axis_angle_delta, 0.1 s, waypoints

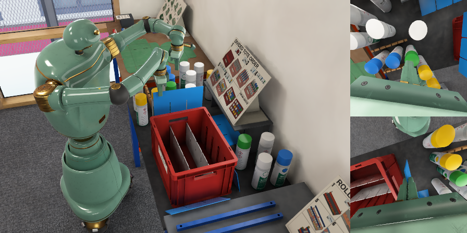R 441 131 306, 0 0 -100, -59 81 -1, 2. L 423 400 301, 0 0 -100, 14 -99 0, 0. Base. Camera 1014 -1071 1264, -29 71 -64, 92 38 1

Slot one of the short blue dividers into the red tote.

right position: 0.4 -0.9 4.7; rotation: -0.04 0.00 -1.00 1.2; gripper: 0.0
left position: 0.0 -0.1 0.1; gripper: 0.0
base: 0.0 0.0 0.0
